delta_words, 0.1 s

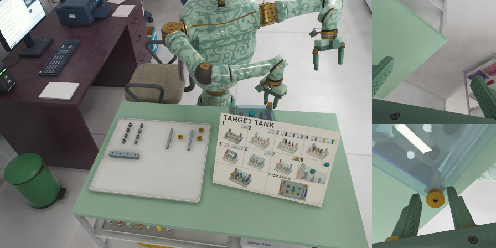R 312 943 981, 1 100 -1, -71 1 70, 36. L 574 824 1088, 10 92 -37, 96 0 28, 110. Base. Camera 1056, -6 73 68, 100 8 0

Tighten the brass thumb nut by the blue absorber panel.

R right 0 ccw 27 L right 0 B500500500
